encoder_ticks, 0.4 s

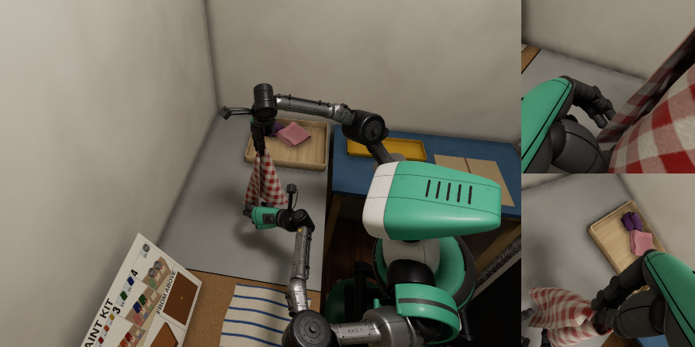R joints 166 4 -137 45 127 -115 85, 565 -157 1177, -13 18 -98, 33 -92 -21, 0, tips 13 41 125, 25 48 125, 5 53 125, -10 43 56, -22 42 51. L joints 122 27 -97 117 39 -65 149, 565 -110 947, 32 -75 -59, -92 -39 0, 27, tips 16 -28 123, 23 -70 125, 6 -70 125, -10 -40 65, -22 -39 59. Torso joints 113. Base. Camera 415 575 1861, 14 -67 -73, -98 -20 0
3938,2096,484,2557,3498,740,3015,0,13,41,125,25,48,125,5,53,125,-10,43,56,-22,42,51,3440,2358,948,3376,2497,1312,3745,27,16,-28,123,23,-70,125,6,-70,125,-10,-40,65,-22,-39,59,113,0,0,2048

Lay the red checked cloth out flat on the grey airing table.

3938,2096,484,2557,3498,740,3015,0,19,76,106,18,32,117,5,38,116,-10,43,56,-21,41,51,3440,2358,949,3377,2497,1312,3746,20,15,-30,124,24,-64,126,6,-64,126,-10,-40,66,-21,-39,60,113,0,0,2048
